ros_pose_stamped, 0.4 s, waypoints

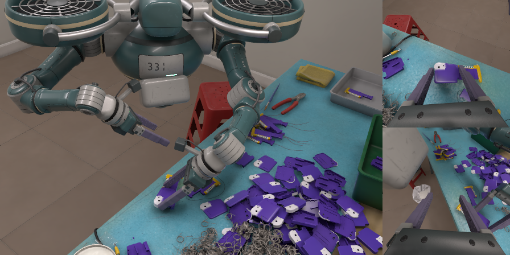R 267 -21 127, -25 70 -67, 94 34 0, 68. L 404 -13 36, -20 -59 -78, -96 28 4, 64. Camera 1113 -92 779, -79 15 -59, 15 99 5
right_pose: {position: {x: 0.2670, y: -0.0207, z: 0.1266}, orientation: {x: -0.525, y: -0.748, z: -0.234, w: 0.333}}
right_gripper: {position: 0.0680}
left_pose: {position: {x: 0.4039, y: -0.0128, z: 0.0359}, orientation: {x: 0.572, y: -0.751, z: 0.185, w: 0.274}}
left_gripper: {position: 0.0640}

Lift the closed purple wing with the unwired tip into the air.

right_pose: {position: {x: 0.2671, y: -0.0203, z: 0.1266}, orientation: {x: -0.525, y: -0.748, z: -0.234, w: 0.333}}
left_pose: {position: {x: 0.3681, y: 0.0180, z: 0.0697}, orientation: {x: 0.451, y: -0.816, z: 0.226, w: 0.283}}
left_gripper: {position: 0.0545}
